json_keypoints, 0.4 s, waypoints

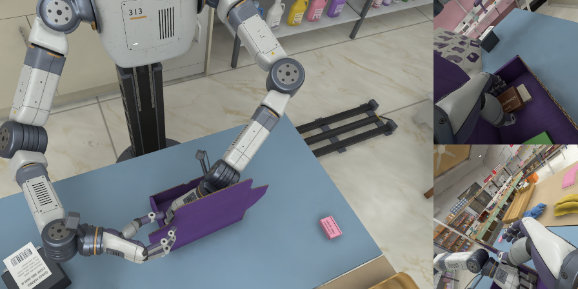R 618 -153 1095, -29 95 -13, 96 28 -5, 30, tips 15 25 125, 21 69 125, 4 69 126, -13 69 121, -27 72 110. L 524 -66 864, -1 0 -100, -3 100 0, 59, tips 15 -10 124, 21 -83 126, 4 -84 125, -12 -84 122, -28 -86 109. Base. Camera 916 -237 1856, -49 31 -81, 42 90 9
{"right": {"points": [652.0, -267.3, 1111.5, 593.9, -160.4, 1096.6, 641.4, -146.5, 1094.0], "thumb": [14.8, 24.7, 124.6], "index": [20.6, 69.1, 125.4], "middle": [4.0, 69.2, 125.7], "ring": [-12.6, 69.3, 121.3], "little": [-27.4, 71.9, 109.6]}, "left": {"points": [525.1, -65.8, 983.9, 523.4, -26.4, 863.8, 525.6, -105.2, 863.9], "thumb": [14.9, -9.7, 124.2], "index": [21.2, -83.5, 125.7], "middle": [3.9, -83.5, 125.1], "ring": [-12.4, -83.8, 121.9], "little": [-27.7, -86.3, 109.3]}, "base": [0.0, 0.0, 0.000]}

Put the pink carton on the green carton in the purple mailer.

{"right": {"points": [651.8, -267.1, 1112.3, 593.8, -160.2, 1097.1, 641.4, -146.3, 1094.5], "thumb": [14.2, 24.6, 123.7], "index": [21.6, 69.6, 126.1], "middle": [3.9, 69.2, 125.7], "ring": [-12.9, 69.5, 121.2], "little": [-27.5, 71.4, 109.6]}, "left": {"points": [506.5, -30.5, 1058.3, 501.7, 11.4, 938.2, 511.1, -72.9, 938.4], "thumb": [14.8, -6.5, 124.2], "index": [21.2, -87.9, 125.7], "middle": [3.9, -87.6, 125.0], "ring": [-12.4, -88.3, 121.9], "little": [-27.7, -90.0, 109.3]}, "base": [0.0, 0.3, 0.000]}
